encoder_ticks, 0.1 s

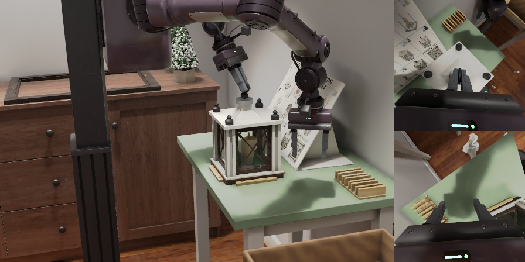R joints 99 52 -125 100 -61 0 73, 461 -289 133, 0 0 -100, -89 45 0, 66. L joints 90 24 -93 131 -71 -27 146, 355 -45 269, 34 -36 -87, -73 -69 0, 7. Torso joints 816. Base. Camera -124 -1646 682, 19 93 -31, 98 -21 -4
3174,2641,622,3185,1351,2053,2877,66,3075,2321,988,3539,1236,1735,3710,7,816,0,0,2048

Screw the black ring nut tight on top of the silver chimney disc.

3174,2641,622,3184,1351,2053,2877,66,3075,2317,987,3535,1234,1736,3710,47,815,0,0,2048
